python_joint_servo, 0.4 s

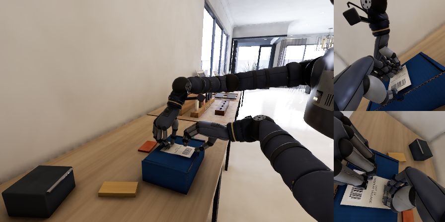R joints 79 6 -81 64 79 -63 -6, 606 80 943, -6 -12 -99, 47 87 -13, 12, tips 15 33 124, 21 60 125, 4 60 125, -12 61 122, -28 63 109. L joints 46 45 -74 131 -13 -74 78, 517 102 959, 57 -8 -82, -81 12 -57, 25, tips 15 -26 124, 21 -67 125, 4 -67 125, -12 -67 121, -27 -69 110. Torso joints 701. Base. Camera 456 640 1228, 27 -93 -26, -96 -28 0
right.servo_j([1.381, 0.113, -1.412, 1.118, 1.386, -1.096, -0.100])
right.gripper.move(0.012)
right.move_thumb(0.015, 0.033, 0.124)
right.move_index(0.021, 0.060, 0.125)
right.move_middle(0.004, 0.060, 0.125)
right.move_ring(-0.012, 0.061, 0.122)
right.move_little(-0.028, 0.063, 0.109)
left.servo_j([0.805, 0.793, -1.290, 2.285, -0.220, -1.291, 1.355])
left.gripper.move(0.025)
left.move_thumb(0.015, -0.026, 0.124)
left.move_index(0.021, -0.067, 0.125)
left.move_middle(0.004, -0.067, 0.125)
left.move_ring(-0.012, -0.067, 0.121)
left.move_little(-0.027, -0.069, 0.110)
torso.move(0.701)
base.move(0.000, 0.000, 0.000)

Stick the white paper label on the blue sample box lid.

right.servo_j([1.375, 0.107, -1.416, 1.102, 1.388, -1.096, -0.108])
right.gripper.move(0.017)
right.move_thumb(0.015, 0.034, 0.124)
right.move_index(0.021, 0.068, 0.127)
right.move_middle(0.003, 0.063, 0.127)
left.servo_j([0.805, 0.792, -1.289, 2.278, -0.217, -1.284, 1.355])
